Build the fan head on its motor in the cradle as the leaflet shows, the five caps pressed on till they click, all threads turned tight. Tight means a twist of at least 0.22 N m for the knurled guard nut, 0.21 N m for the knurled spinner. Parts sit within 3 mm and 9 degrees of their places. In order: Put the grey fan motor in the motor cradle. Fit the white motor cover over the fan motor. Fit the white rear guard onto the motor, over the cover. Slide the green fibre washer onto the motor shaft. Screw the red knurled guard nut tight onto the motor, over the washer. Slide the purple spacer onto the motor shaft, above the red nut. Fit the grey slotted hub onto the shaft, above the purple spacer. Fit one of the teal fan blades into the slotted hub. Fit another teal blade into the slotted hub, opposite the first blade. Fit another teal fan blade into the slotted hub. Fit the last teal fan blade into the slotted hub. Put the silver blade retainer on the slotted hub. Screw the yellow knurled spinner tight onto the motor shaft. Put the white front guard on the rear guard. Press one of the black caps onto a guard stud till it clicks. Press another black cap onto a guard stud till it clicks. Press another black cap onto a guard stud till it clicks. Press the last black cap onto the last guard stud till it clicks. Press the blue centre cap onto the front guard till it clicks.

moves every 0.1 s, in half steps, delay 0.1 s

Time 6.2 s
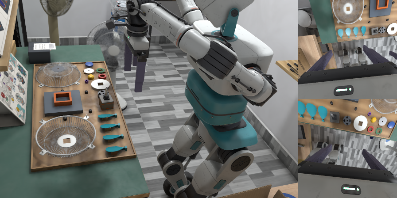C535 R498667562500600500469500595128e536582625 L501643476500600500469500595128e555590425

hold
B504500506
B515500521
B527501538
R494502494 L494504494 B533501547
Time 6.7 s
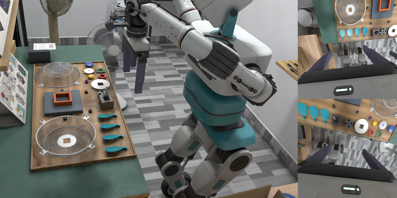C535 R488667551500600499462501592128e524582619 L498643466500600500462500592128e555589420

B531501543
B521501529
R504498505
L504496505
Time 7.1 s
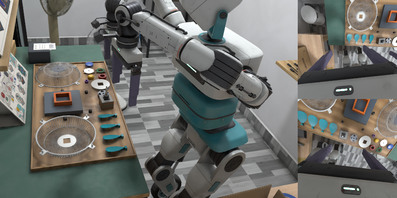C535 R479667540501600500455500589128e507582607 L495643455500600500455500589128e556590413

hold
L499500502
hold
hold
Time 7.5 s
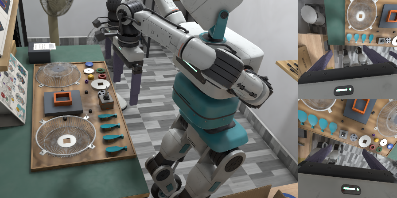C535 R480667541500600500455500590128e508582608 L495643456500600500455500589128e556590414

hold
hold
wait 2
R499498502
R496498507499504502500
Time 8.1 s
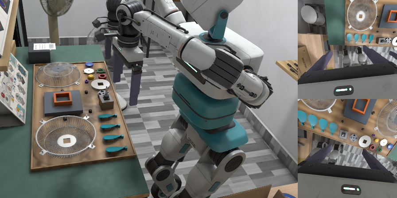C535 R480667541500600500455500590128e508582608 L496643456500600500455500589128e556590413

R492496512497506501500
R490494515497508501500
R488490519496512502500e516506520
R487490525496514502500e522508526
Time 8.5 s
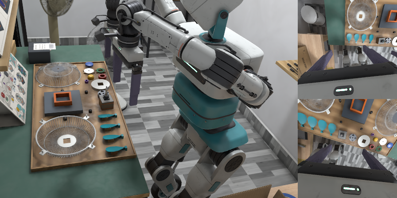C535 R478666543499600498460502592128e510584612 L495643456500600500455500589128e556590413

R486490529494514501500e523514531
R485490531492516502500e522520536
R487492532492518502500e523524538
R489494533491518499500e523528538
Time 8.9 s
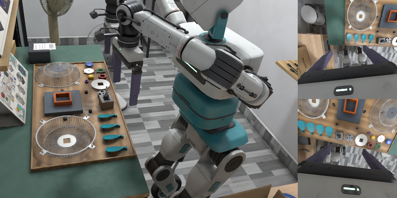C535 R475664550498600492471507596128e515588620 L495643456500600500455500589128e556590413

R491496532489518498500e523534538
R492498531488520497500e522542540
R493502526488518497500e519548538
R495506523486516496500
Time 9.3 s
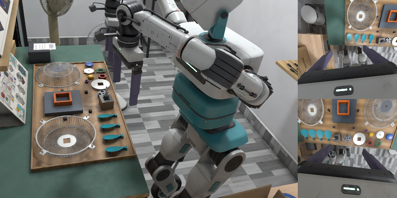C535 R473663556498599483485516598128e520598629 L496643456500600500455500589128e556590413

R498510515485514493500
R499514509485512493500e503558525
R502516501485510490500e495568523
R504518490485506490500e488568516
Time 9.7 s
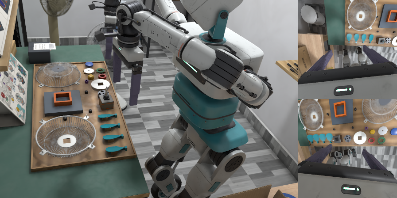C535 R472665559500596472496528596128e521611635 L496643456500600500455500589128e556590413

R506518483486502491500e481564507
R504518474489498491500e473564502
R506516468489496491500e464562494
R507514459491492492500e461556487
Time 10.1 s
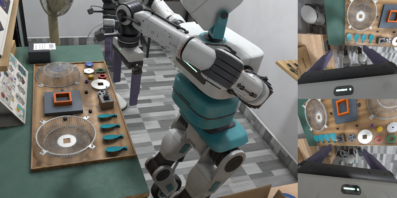C535 R473669555507592462499538592128e516625636 L496643456500600500455500589128e556590413

R509512456494490494500
R510510454497488493500e452542474
R508506453499486494500e449530468 Le501494498
R508504453502484497500e449516465 Le503498499
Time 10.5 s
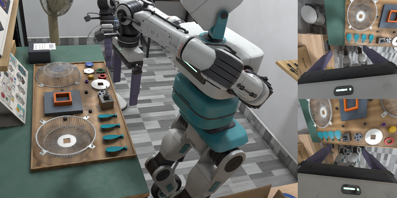C535 R475671545515590459494542590128e505633630 L495643456500600500455500589128e556589413

R507498455506484502500e446508461
R507496459510484504500e449498461
R506496464510484504500e455488459 Le502498501
R503494469510486506500e458482462
